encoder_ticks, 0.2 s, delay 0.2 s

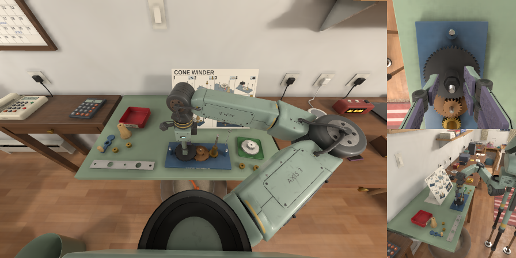R joints 63 99 -76 137 -74 93 -13, 538 40 79, 0 0 -100, 100 -2 0, 37. Torso joints 576. Base. Head 1 49. Camera 234 1 542, 66 1 -75, 1 -100 0
2764,3172,1181,3611,1207,3103,1900,37,576,0,0,2048,2058,2605

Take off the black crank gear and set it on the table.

2765,3166,1166,3616,1191,3096,1902,38,576,0,0,2048,2057,2605
